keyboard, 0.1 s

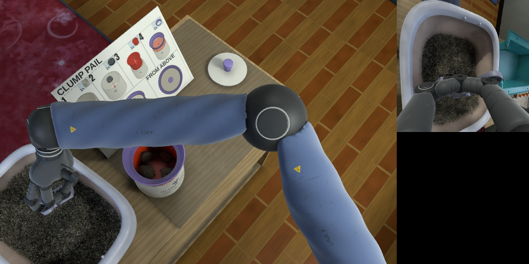R -372 970 222, -14 88 -45, -55 -45 -70, 0, tips 0 -2 164, 15 -26 118, -15 32 178. Base. Camera 1173, 0 92 40, 100 0 0

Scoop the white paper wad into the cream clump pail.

> a1 f11 s2 i1 j1
